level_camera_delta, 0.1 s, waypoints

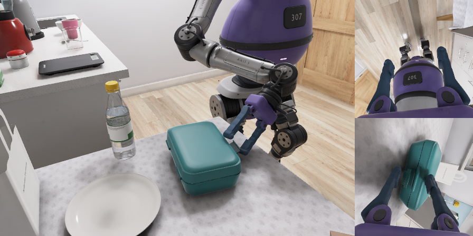R 129 385 556, -65 55 -52, -57 -81 -15, 58. L 481 54 889, 0 100 0, -91 0 -41, 100. Camera 443, -3 48 87, 100 6 0

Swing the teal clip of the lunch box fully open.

R505490505500500498501 L500500500
